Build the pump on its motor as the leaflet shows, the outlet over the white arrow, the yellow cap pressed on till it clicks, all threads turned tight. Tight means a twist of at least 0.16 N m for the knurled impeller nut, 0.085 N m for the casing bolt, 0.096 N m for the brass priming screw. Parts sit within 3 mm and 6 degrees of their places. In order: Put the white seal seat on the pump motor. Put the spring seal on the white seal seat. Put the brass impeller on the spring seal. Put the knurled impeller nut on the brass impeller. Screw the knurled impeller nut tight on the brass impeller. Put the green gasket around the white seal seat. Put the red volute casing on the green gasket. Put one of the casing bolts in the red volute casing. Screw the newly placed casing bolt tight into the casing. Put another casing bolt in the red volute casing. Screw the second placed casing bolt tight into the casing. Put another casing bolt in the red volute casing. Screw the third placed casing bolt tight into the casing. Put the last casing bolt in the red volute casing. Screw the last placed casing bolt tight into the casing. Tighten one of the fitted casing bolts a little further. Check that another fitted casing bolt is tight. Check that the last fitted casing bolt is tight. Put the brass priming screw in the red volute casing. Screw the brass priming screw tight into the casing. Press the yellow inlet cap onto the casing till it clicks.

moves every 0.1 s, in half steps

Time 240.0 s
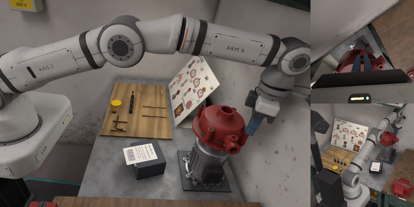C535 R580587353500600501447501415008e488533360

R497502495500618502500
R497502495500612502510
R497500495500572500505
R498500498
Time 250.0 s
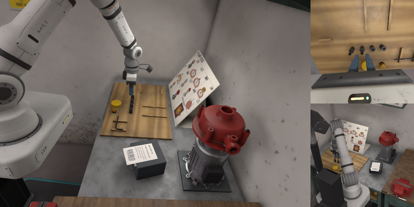C535 R483637465500600501503501400019e445506421

R504520501
R502518500
R500510500
hold
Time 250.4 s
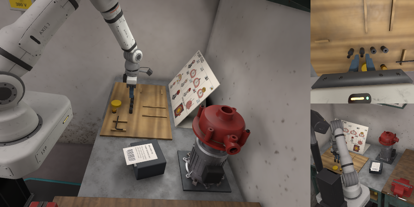C535 R483640465500600500503500400019e447508423

hold
R500500500500500500481
hold
hold
hold
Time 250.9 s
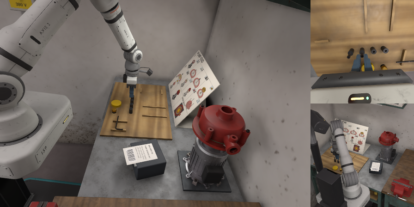C535 R483641465500600500503500400008e447509423

hold
hold
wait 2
R500484500
R500466500
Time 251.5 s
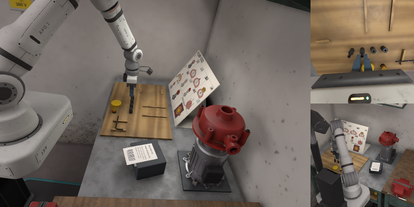C535 R484638465500600501503501400008e446508422

R500454500
R500448498
R504432491500498500500
R510416478500494500500
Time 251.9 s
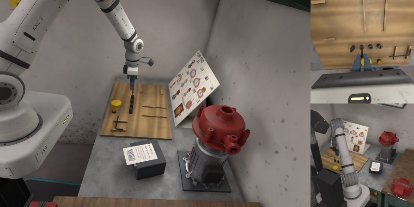C535 R484625463500600501504501400008e442501417

R522424449498486498500
R530442424499478496500
R537450413499474494500
R537450411497474493500
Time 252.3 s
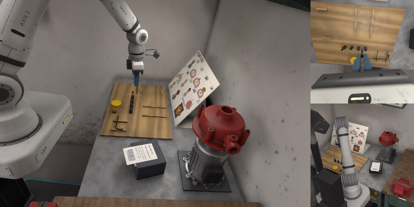C535 R491612447503600501520500402008e438492404

R537450413497474493500
R539452414497474493500
R539452412497474493500
R537450411497474493500
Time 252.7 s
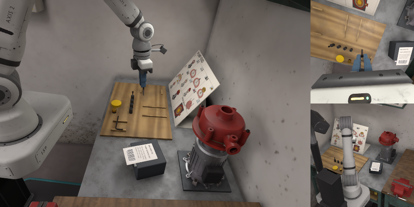C535 R499602428508600501539498408008e435485391

R537450411497476493500
R537450411495476493500
R539452412495474495500
R537452413495474495500
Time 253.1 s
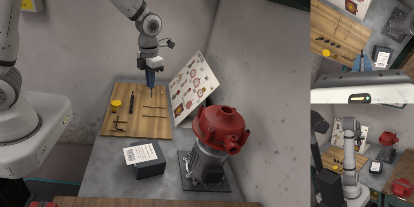C535 R507591409512599501556494417008e430481381

R537452413495476493500
R537450413495476493500
R537450411495474495500
R539450412495474493500
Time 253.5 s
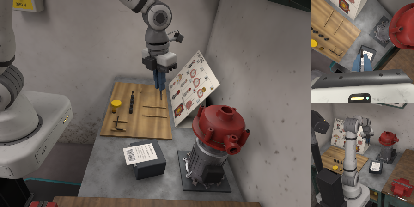C535 R514580390516599501570489430008e426479373

R541454412495474493500
R545458413493474495500
R554466417493474497500
R564474420493474497500
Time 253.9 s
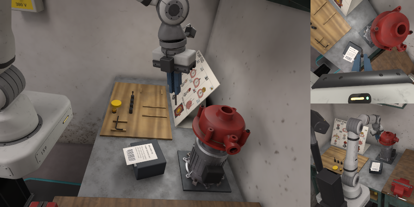C535 R525572372519598501582484446008e427480368

R573484426494474497500
R580490432494476499500
R583498436493476503500
R580506444494478509500
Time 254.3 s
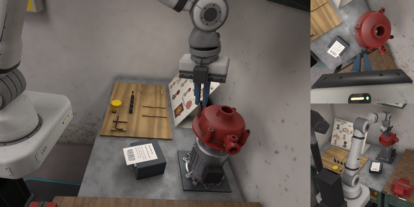C535 R542570357518598501591484463008e441485364

R565512459496484520500
R545512476497490526500
R524510490498496522500
R509506498499500514500
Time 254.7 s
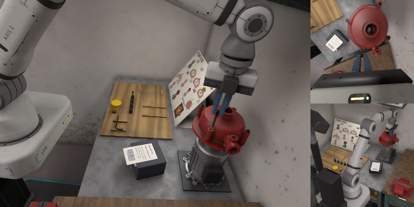C535 R551572352501600500595499469008e459496361

R500502500
R500500500500500502500
R500500500
hold
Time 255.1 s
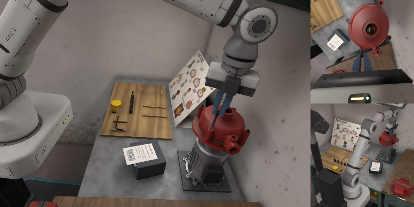C535 R551573352500600500595500469008e461498361

R498502500
R498510500502500500500
R498520498
R498530498
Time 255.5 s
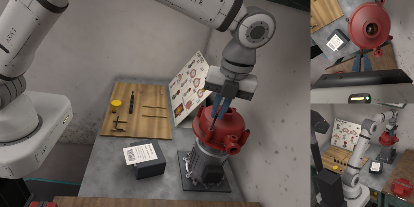C535 R551576352499600501595501469008e461498360

R498534500500502500500
R498536502
R500536502
R500534500
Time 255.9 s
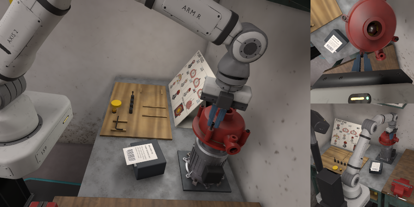C535 R551584352499600501595501468008e463499360

R500530500
R498516500
hold
hold
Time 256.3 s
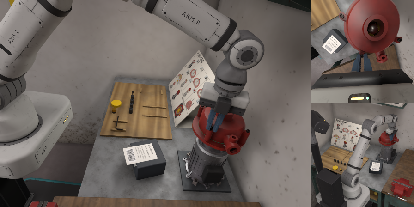C535 R551586352500600501595501468008e464500360

R498502502500548500500
R497502504500598500500
R497502504500616500500
R497502504500610500510
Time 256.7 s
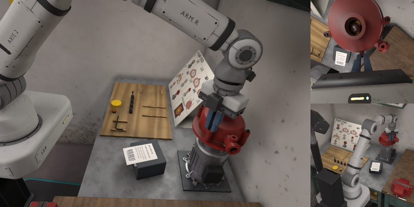C535 R550586352500600500554500416008e463500360

R497502504500570500505
R500502502500526502500
R500498500
hold
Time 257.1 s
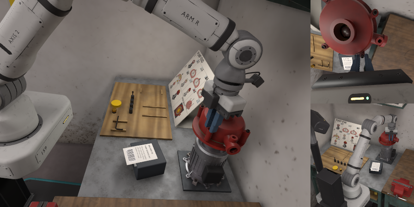C535 R550587353499600500536500407013e463500360

hold
R500498500500492500500
R500498498500452500500
R501498496500406500500
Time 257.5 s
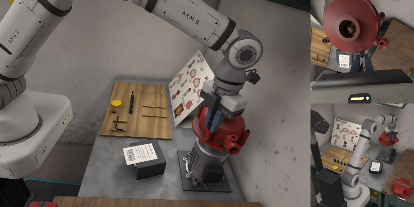C535 R550586353499600500558501418013e463500360

R501498494500386500500
R503498496500382500500
R505498497500382500500
R505498497500390500487
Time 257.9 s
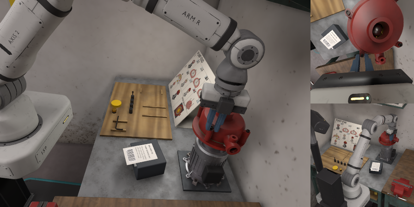C535 R551586352499600500600501492013e464500360

R502498498500430500500
R500498500500474500500
hold
hold
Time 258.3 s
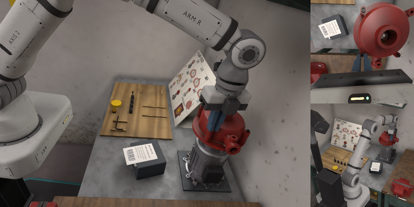C535 R551586352499600500599501513008e464500360

hold
R498500500500508500500
R496500501500550500500
R494500501500594500500
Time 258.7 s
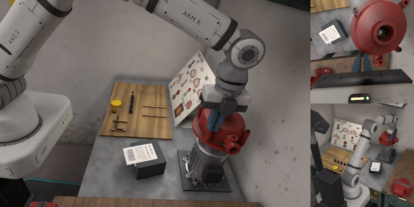C535 R551586352499600500599500488007e464500360

R493500503500614500500
R493500503500618500500
R493500505500618500500
R495500505500618500500
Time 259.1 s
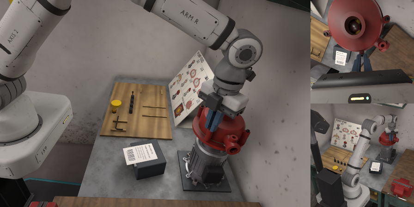C535 R550586352500600500553500415007e463499360

R497500507500620500500
R497500507500612500510
R497500506500568500506
R497500504500524500500
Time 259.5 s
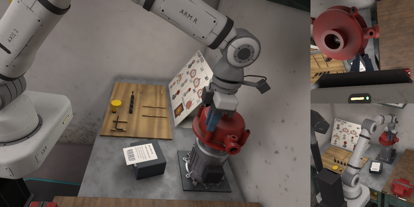C535 R549586353499600500492500400017e462499361

R500498500
hold
hold
R500500500500492500500
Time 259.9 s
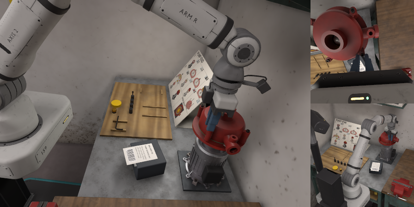C535 R549586353499600500492500400013e462499361

R501500496502450500500
R501500494502406500500
R501500494500386500500
R503500494500382500500
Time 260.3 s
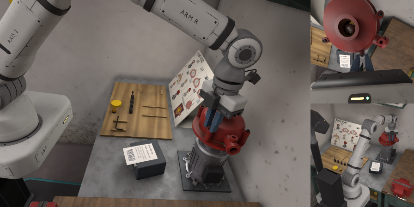C535 R550586352499600500557501418013e463499360

R505500497500380500500
R505500497500380500500
R504498499500382500500
R506498499500390500486
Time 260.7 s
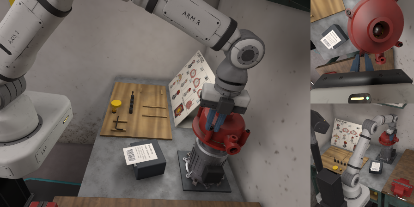C535 R551586352499600500600501492013e464500360

R504500499500430498500
hold
R500500500500496500500
R498500500500508500500
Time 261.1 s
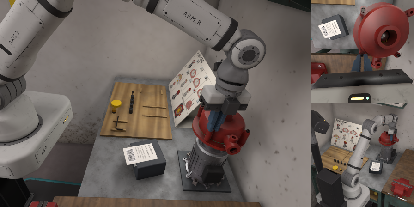C535 R551586352500600500599500513008e464500360

R496500499500550500500
R494500501500596500500
R493500503500616500500
R493500503500618500500
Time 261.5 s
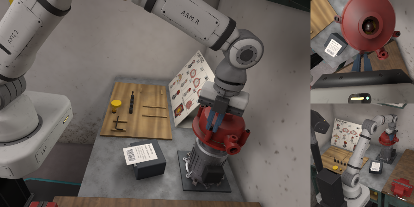C535 R550586352500600500584500446008e463500360

R493500505500618500500
R495500505500618500500
R495500507500618500500
R497500507500610500510
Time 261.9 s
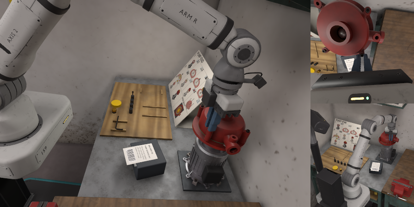C535 R550586353500600500512500401008e462499361

R497500506502568502505
R497500504502524502500
R500500500500504500500
hold
hold
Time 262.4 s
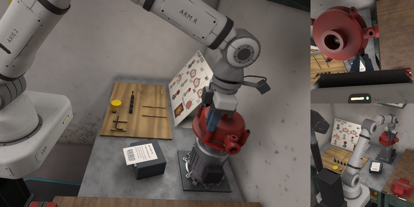C535 R549586353500600500491500400013e462499361

R501498496500450500500
R501498492500400500500
R501498492500384500500
R503498494500382500500
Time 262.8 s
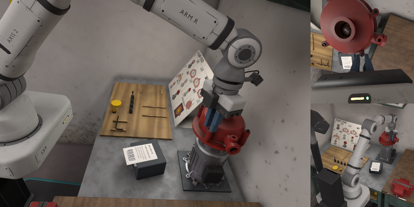C535 R550586352500600500548500412013e463499360

R505500497500380500500
R505500497500382500500
R505500497500382500500
R506498499500390500487
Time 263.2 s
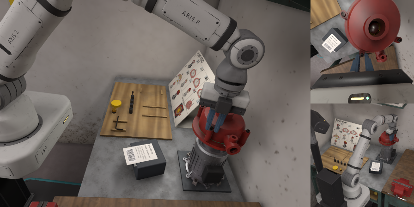C535 R551586351500600500598501482013e463500360

R504498501500430500500
hold
R500500500
R500500500500508500500
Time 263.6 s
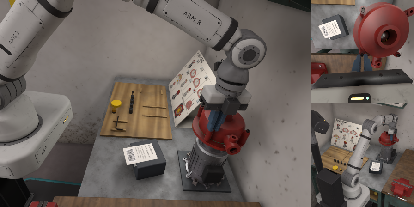C535 R551586351499600500599501513008e464500360

R498500500500550500500
R494500501500594500500
R493500503500614500500
R493500503500618500500
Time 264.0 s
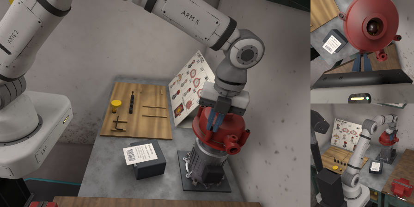C535 R550586352500600500590500456008e463500360

R495500505500618500500
R495500505500618500500
R497500507500618500500
R499500508500612500510
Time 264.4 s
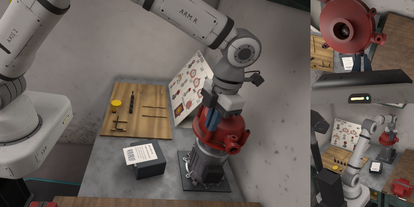C535 R550586353500600500522500403007e462499361

R499500504502570500506
R500500502502524500500
hold
hold
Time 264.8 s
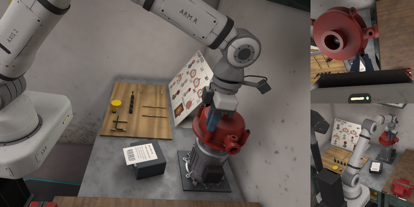C535 R550586353500600500491500400013e462499361

hold
R500500500500492500500
R500500498500450500500
R501500494500406500500
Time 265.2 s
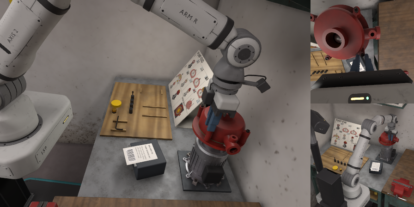C535 R550586353500600500507501400013e463499361

R501498492500386500500
R503498494500382500500
R503500496500382500500
R505500497500382500500
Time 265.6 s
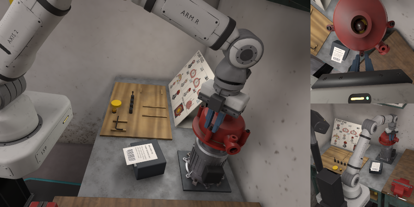C535 R550586352499600501581501441013e463500360

R507500497500380500500
R506500499500388500486
R504500501500430500500
hold
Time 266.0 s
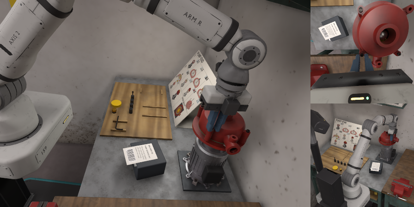C535 R551586351499600500599501512009e464501360

hold
R500498500500508498500
R498498502500550498500
R496498501500594500500
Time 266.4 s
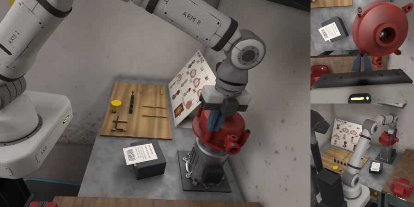C535 R551586351500600500600500497008e464500360

R493500503500614500500
R493500503500618500500
R495500505500620500500
R495500505500618500500
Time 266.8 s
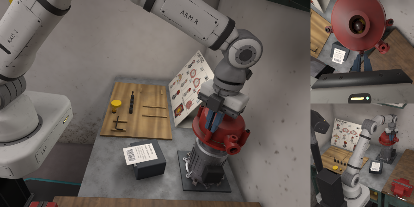C535 R550586352500600500562500421008e463499360

R497500507500618500500
R499500508500610500510
R499498504502570500505
R500498502
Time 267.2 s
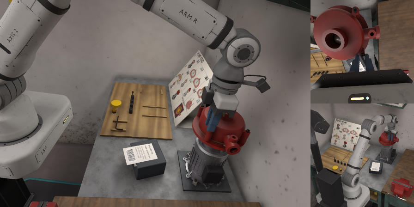C535 R550586353500600500493500400014e462499361

R500500498500504500500
R500500500
hold
hold
